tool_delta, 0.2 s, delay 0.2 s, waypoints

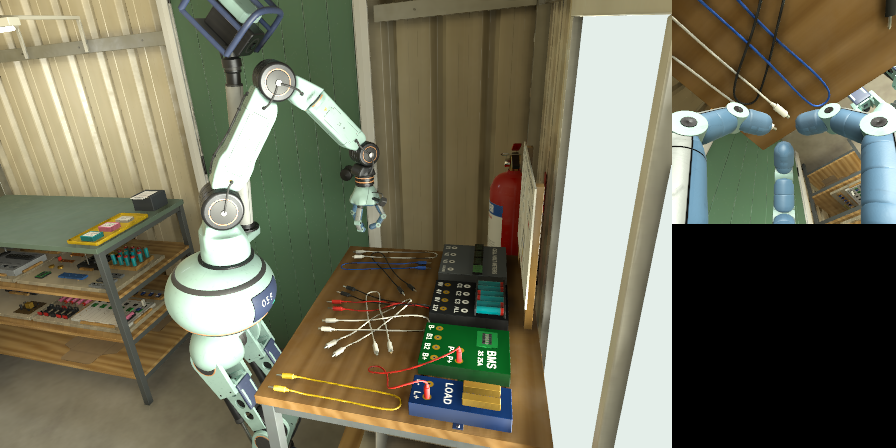R 40 588 1333, -6 100 -5, -100 -6 -8, 23, tips 0 -20 132, 17 10 133, -17 10 132. Base. Camera 711, -4 39 92, 100 9 0

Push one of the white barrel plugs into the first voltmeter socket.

R427502513507497475501t500500500i501501500m500500500 B500501500
